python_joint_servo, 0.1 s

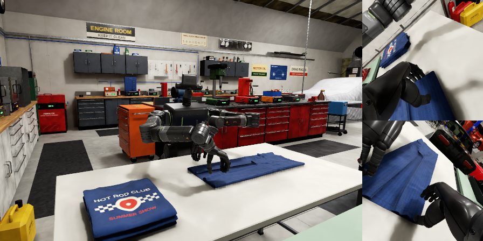R joints 95 32 -78 65 114 -77 -59, 596 -130 872, -1 0 -100, 0 100 0, 52, tips 15 13 124, 21 80 125, 4 80 125, -13 80 121, -27 83 109. L joints 100 17 -88 105 90 -56 3, 402 -104 876, -1 2 -100, -8 100 2, 51, tips 15 -14 124, 21 -80 125, 4 -80 125, -13 -80 122, -28 -83 109. Torso joints 183. Base. Camera 1440 -761 1287, -88 45 -16, 46 89 1
right.servo_j([1.651, 0.553, -1.358, 1.133, 1.986, -1.347, -1.032])
right.gripper.move(0.052)
right.move_thumb(0.015, 0.013, 0.124)
right.move_index(0.021, 0.080, 0.125)
right.move_middle(0.004, 0.080, 0.125)
right.move_ring(-0.013, 0.080, 0.121)
right.move_little(-0.027, 0.083, 0.109)
left.servo_j([1.750, 0.297, -1.528, 1.829, 1.568, -0.984, 0.056])
left.gripper.move(0.051)
left.move_thumb(0.015, -0.014, 0.124)
left.move_index(0.021, -0.080, 0.125)
left.move_middle(0.004, -0.080, 0.125)
left.move_ring(-0.013, -0.080, 0.122)
left.move_little(-0.028, -0.083, 0.109)
torso.move(0.183)
base.move(0.000, 0.000, 0.000)

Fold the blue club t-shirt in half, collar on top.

right.servo_j([1.638, 0.552, -1.367, 1.133, 1.985, -1.330, -1.042])
right.move_ring(-0.012, 0.081, 0.121)
left.servo_j([1.725, 0.265, -1.538, 1.788, 1.573, -0.967, -0.007])
left.move_ring(-0.013, -0.081, 0.122)
